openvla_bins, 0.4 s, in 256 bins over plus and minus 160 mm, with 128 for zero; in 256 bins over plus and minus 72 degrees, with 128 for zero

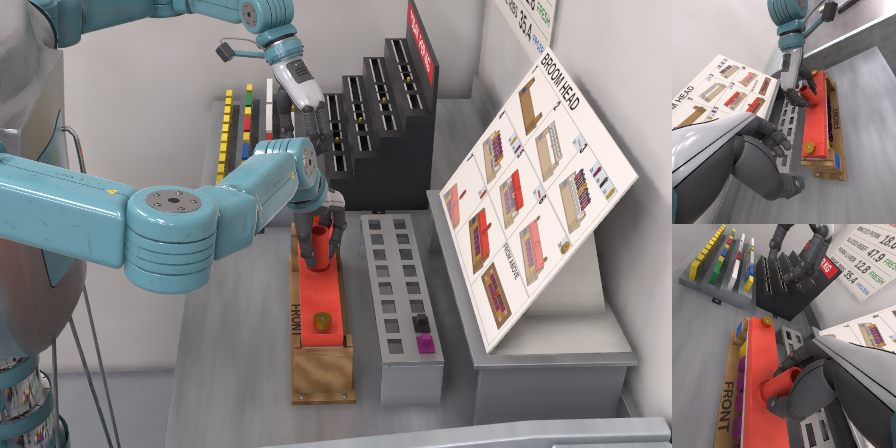R -25 42 1398, -2 86 51, 54 -42 73, 22, tips 14 25 124, 24 62 125, 6 62 126. L -56 -130 1527, -1 85 52, -66 -40 64, 40, tips 15 -19 124, 24 -74 125, 6 -74 125. Base. Camera 899, 2 -85 -52

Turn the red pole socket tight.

128 128 128 127 191 166 20 128 128 128 128 128 128 128 127 128 128 128 128 128 128 128 106 128 128 128 128 128 128 128 128 128 128 128 128
